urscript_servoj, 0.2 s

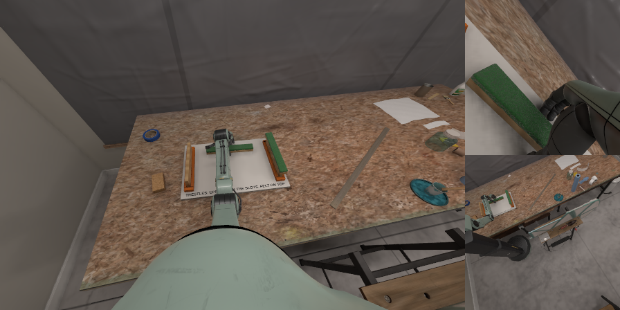R joints 4 34 69 -12 -65 -6, 798 -86 839, -1 -26 -96, 100 -3 0, 71, tips 19 11 149, 28 101 150, 5 101 150, -16 102 146. Torso joints 628. Base. Head -8 50. Camera 106 -11 1604, 63 -9 -77, -14 -99 0
servoj([0.0684, 0.5853, 1.2126, -0.2096, -1.1342, -0.1004])
rq_move(97)
set_thumb([0.019, 0.011, 0.149])
set_index([0.028, 0.101, 0.150])
set_middle([0.005, 0.101, 0.150])
set_ring([-0.016, 0.102, 0.146])
set_torso([0.628])
set_base([0.000, 0.000, 0.0000])
set_head([-0.1441, 0.8748])

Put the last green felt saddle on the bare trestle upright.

servoj([0.0673, 0.5843, 1.2099, -0.2103, -1.1314, -0.0989])
rq_move(99)
set_middle([0.005, 0.100, 0.150])
set_base([0.000, 0.000, 0.0002])
set_head([-0.1457, 0.8729])
